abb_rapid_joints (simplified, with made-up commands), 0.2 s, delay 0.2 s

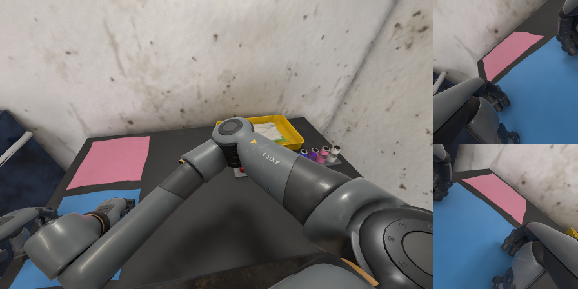R joints 82 13 -89 110 47 -102 130, 418 151 817, 1 0 -100, 96 -27 1, 48, tips 17 14 123, 26 79 124, 6 79 125, -15 79 121. L joints -20 78 2 133 54 -50 27, 467 334 817, 1 0 -100, -96 26 -1, 48, tips 16 -14 123, 26 -79 125, 6 -79 124, -15 -80 121. Torso joints 551. Base. Camera 126 -32 1312, 68 -28 -68, -38 -92 0
T_ROB_R: MoveAbsJ [81.8,12.8,-89.3,109.6,46.9,-102.5,129.9], v10, fine, tool0;
T_ROB_R: g_MoveTo 48.4;
T_ROB_R: Set_thumb [16.8,14.3,123.4];
T_ROB_R: Set_index [26.5,79.1,124.4];
T_ROB_R: Set_middle [5.6,79.2,124.6];
T_ROB_R: Set_ring [-15.5,79.3,121.3];
T_ROB_L: MoveAbsJ [-20.3,77.9,1.9,133.1,53.9,-49.7,27.1], v10, fine, tool0;
T_ROB_L: g_MoveTo 48.1;
T_ROB_L: Set_thumb [16.4,-14.4,123.5];
T_ROB_L: Set_index [26.5,-79.2,124.9];
T_ROB_L: Set_middle [5.6,-78.9,124.2];
T_ROB_L: Set_ring [-15.5,-79.5,121.3];
Set_torso [551.5];
Set_base [0.0,0.0,0.0];

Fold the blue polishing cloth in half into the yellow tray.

T_ROB_R: MoveAbsJ [81.5,12.7,-89.7,109.1,46.7,-102.1,129.8], v20, fine, tool0;
T_ROB_R: g_MoveTo 39.5;
T_ROB_R: Set_thumb [16.8,19.0,123.3];
T_ROB_R: Set_index [26.5,74.1,124.4];
T_ROB_R: Set_middle [5.6,74.0,124.3];
T_ROB_R: Set_ring [-15.5,74.3,121.3];
T_ROB_L: MoveAbsJ [-19.9,77.7,1.2,132.7,53.7,-49.5,27.0], v20, fine, tool0;
T_ROB_L: g_MoveTo 31.1;
T_ROB_L: Set_thumb [17.2,-19.5,123.4];
T_ROB_L: Set_index [26.5,-74.2,124.9];
T_ROB_L: Set_middle [5.6,-74.9,124.2];
T_ROB_L: Set_ring [-15.5,-74.5,121.3];
Set_base [0.1,0.0,0.0];
